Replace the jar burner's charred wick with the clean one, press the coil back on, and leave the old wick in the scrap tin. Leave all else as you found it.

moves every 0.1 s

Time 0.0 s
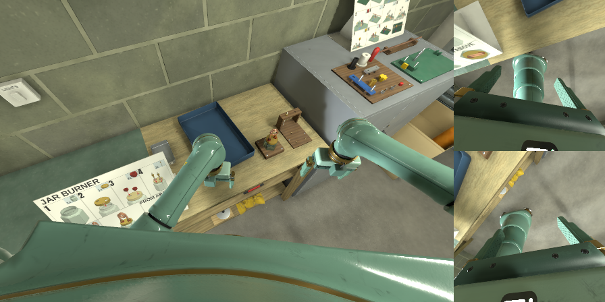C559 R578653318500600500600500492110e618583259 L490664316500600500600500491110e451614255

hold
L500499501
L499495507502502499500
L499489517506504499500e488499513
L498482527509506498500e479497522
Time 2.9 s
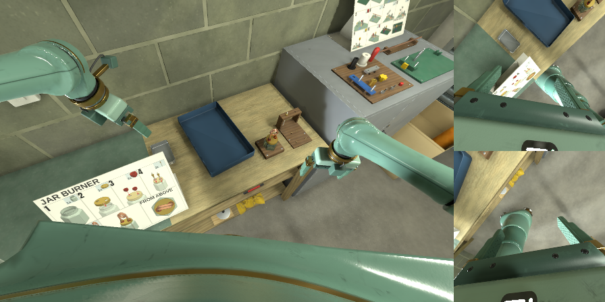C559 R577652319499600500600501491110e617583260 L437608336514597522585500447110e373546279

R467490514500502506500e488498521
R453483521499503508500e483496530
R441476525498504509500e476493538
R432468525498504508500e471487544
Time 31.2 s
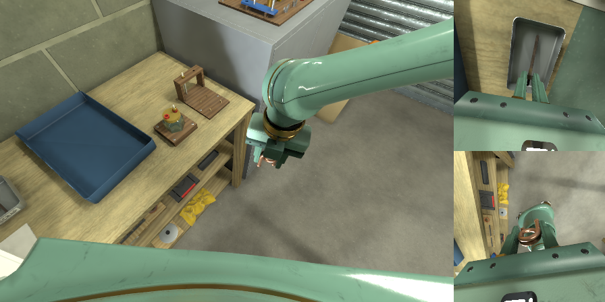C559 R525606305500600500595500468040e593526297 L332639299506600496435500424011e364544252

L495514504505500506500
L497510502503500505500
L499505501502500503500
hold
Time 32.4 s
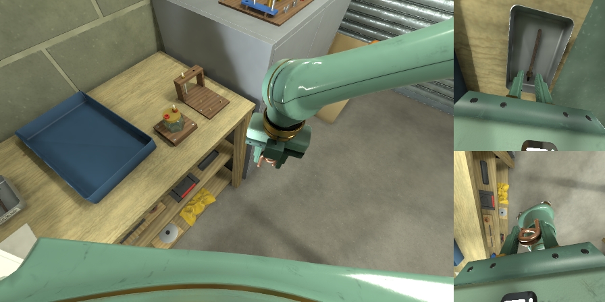C559 R525606305500600500595500468040e593526297 L331641301500600500434500425023e364544252

L501471500500499500500
L504462500
L516458502500496500500
L528460505500492500500e498483477
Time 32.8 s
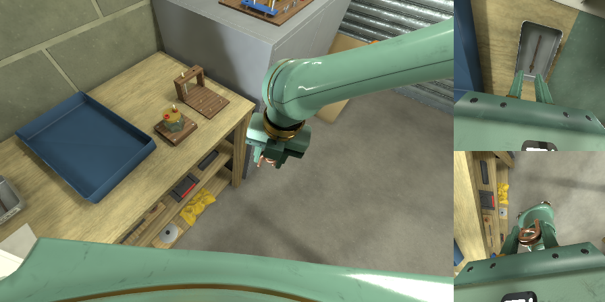C559 R525606305500600500595500468040e593526297 L335624301499600500438500422023e363536244

L539465507500490499500
L544470508500489499500
L546472508499489499500
L547472509500489499500
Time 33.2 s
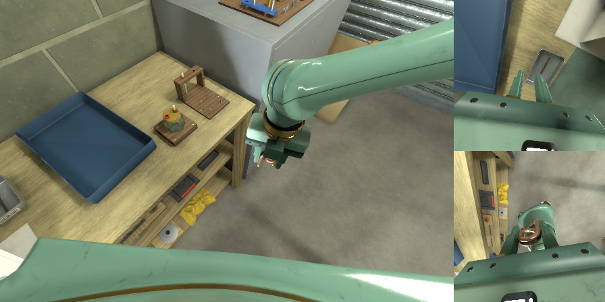C559 R525606305500600500595500468040e593526297 L351612304499600500449500414023e363531237

L547473508500488499500
L547473508499488499500
L547472508499487499500
L542473507500487499500
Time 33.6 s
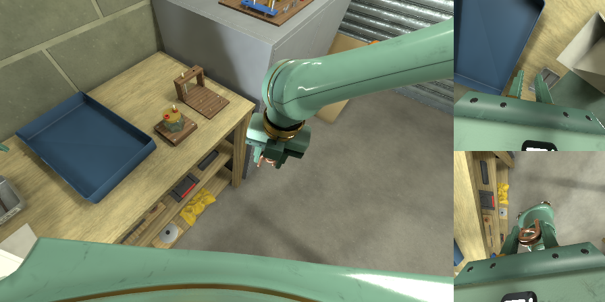C559 R525606305500600500595500468040e593526297 L373599308499600501468500405023e363529237

L520482501500485499500
L495493494499483499500
L471504488499484499500
L456511485500487499500e501497485
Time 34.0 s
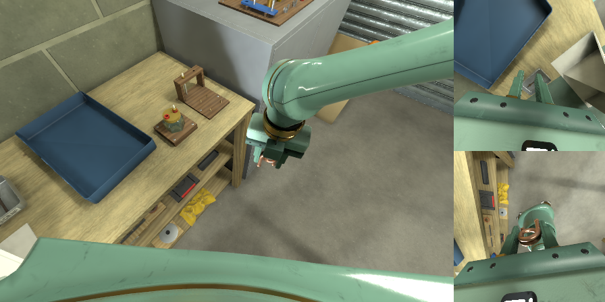C559 R525606305500600500595500468040e593526297 L368597305500600500490500400023e363527235

L450514484501488500500e501498487
L454514485500488500500
L470513489500485500500
L491511495500483501500
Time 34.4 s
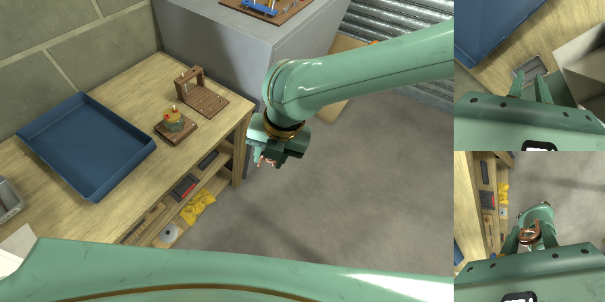C559 R525606305500600500595500468040e593526297 L352603300500600500511500401023e364526232

L519505504500484501500
L542500511500486500500
L552498514500488500500
L553498515500489500500
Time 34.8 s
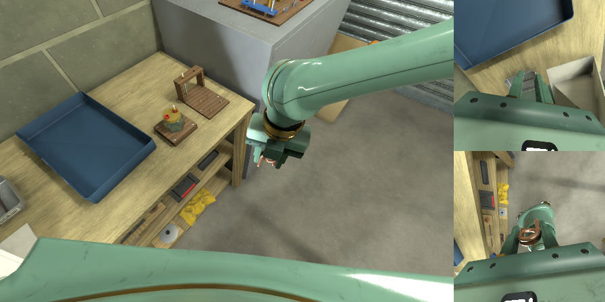C559 R525606305500600500595500468040e593526297 L370604305500600500531500405023e363526235

L553498515500489500500
L552498514500489500500
L553498514500488499500
L553498515500488499500
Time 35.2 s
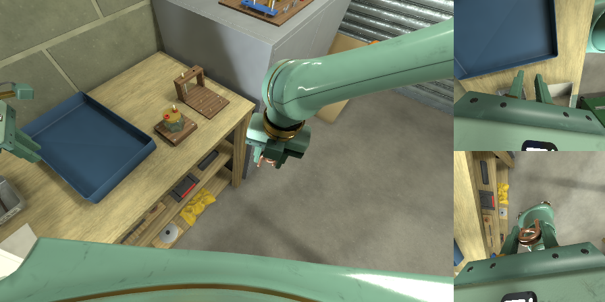C559 R525606305500600500595500468040e593526297 L389603310500600500545500411023e363532244

L553498515500488500500
L552498514500489500500
L553498514500489499500
L553497515500488499500e516525544
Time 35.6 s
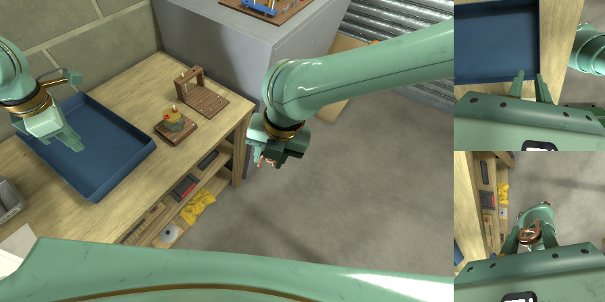C559 R525606305500600500595500468040e593526297 L415602317500600500561500421023e366545260

L552498515500488500500
L552497515500488500500
L552498514500488500500
L553498513500488500500
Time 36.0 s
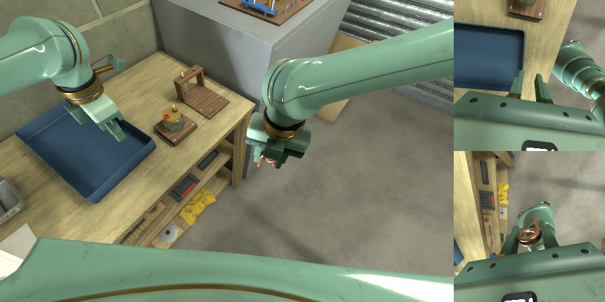C559 R525605305500600500595500468040e593526297 L438601323499600500574500433023e377552280

L552498514500489499500
L553497514500489499500
L552497514501488500500
L551498514501488500500
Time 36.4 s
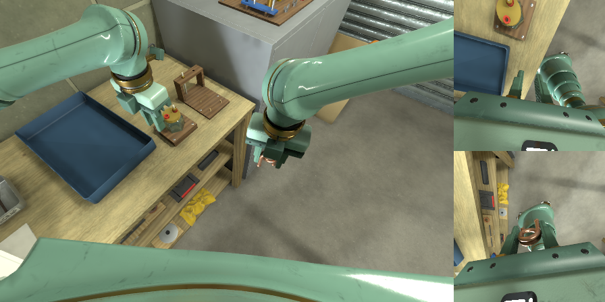C559 R525605305500600500595500468040e593526297 L460600329499600500585501447023e393554297

L547498512500490499500e539501526
L541498510500491499500e535502520
L530498508501493499500
L519499505501496499500
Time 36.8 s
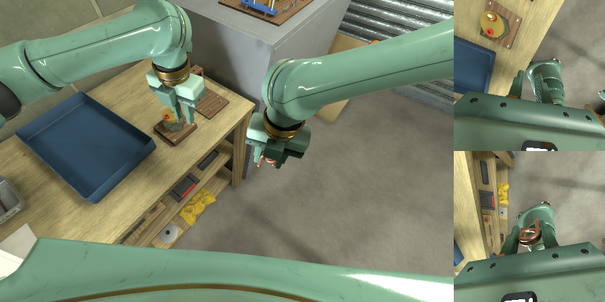C559 R525606305500600500595500468040e593526297 L476599333499600500590501457023e408553307

L509499502500498499500
hold
L500500500
hold
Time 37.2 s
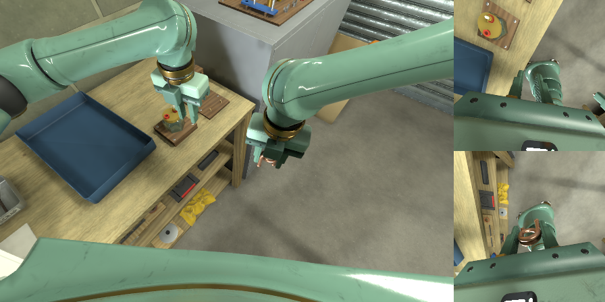C559 R525606305500600500595500468040e593526297 L478599334500600500591500458023e411553308

hold
B501499502
B503496506
B506493511
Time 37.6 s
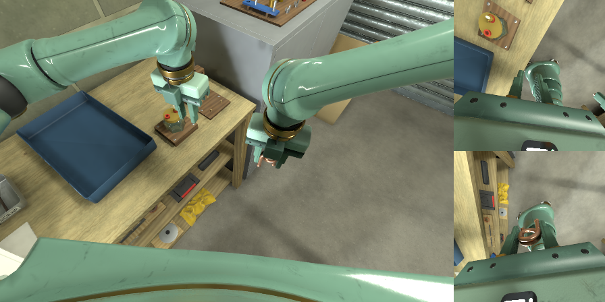C559 R525606305500600500595500468040e593526296 L478599334500600500591500458023e411553308

B509490516
B512487521
B514485526
B516483529
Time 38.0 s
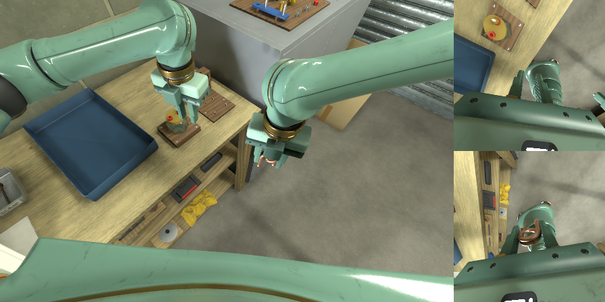C559 R525606305500600500595500468040e593526295 L478599334500600500591500458023e411553308

B518480533
B520478537
B522476541
B524474543
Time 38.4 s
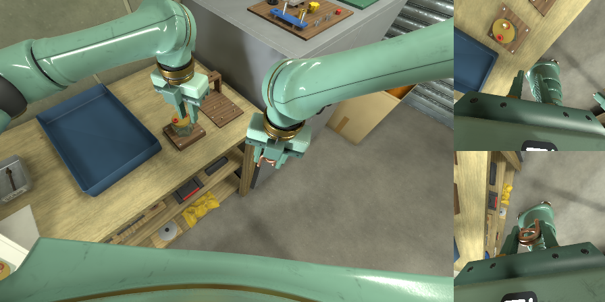C559 R525606305500600500595500468040e593526294 L478599334500600500591500458023e410553308

B526473545
B527472548
B527471549
B528470550
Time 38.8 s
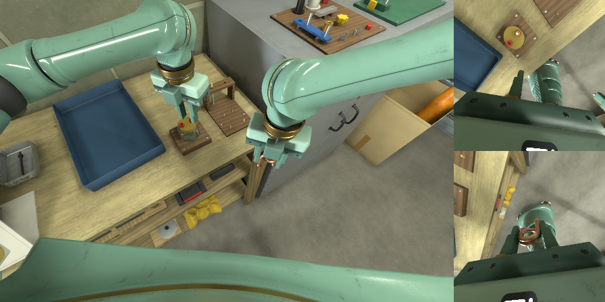C559 R525606305500600500595500468040e593526294 L478599334500600500591500458023e410553308

B528470551
B529470551
B529470551
B528470550
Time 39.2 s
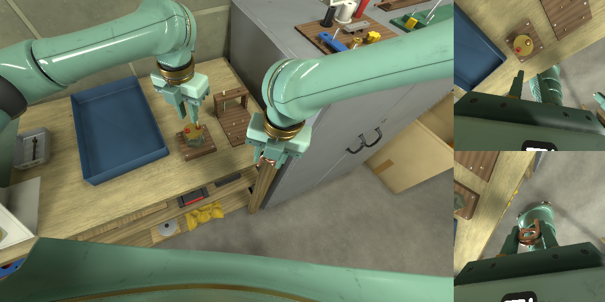C559 R525606305500600500595500468040e593526294 L478599334500600500591500458023e410553308

B528470550
B527472548
B526473546
B524474543
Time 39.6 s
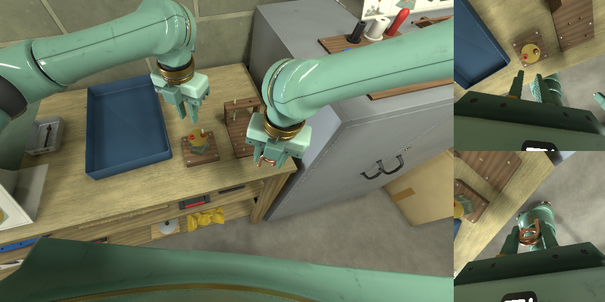C559 R525606305500600500595500468040e593526294 L478599334500600500591500458023e410553308

B522475541
B520478537
B519480534
B517482530
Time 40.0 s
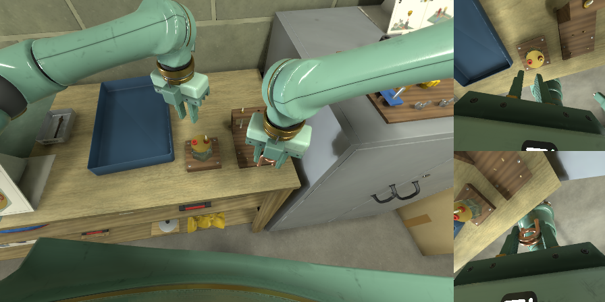C559 R525606305500600500595500468040e593526295 L478599334500600500591500458023e410553308

B514484525
B512487521
B509490517
B506493512
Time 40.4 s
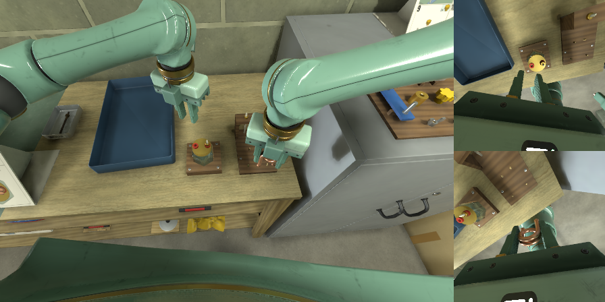C559 R525606305500600500595500468040e593526296 L478599334500600500591500458023e410553308

B504495508
hold
hold
hold
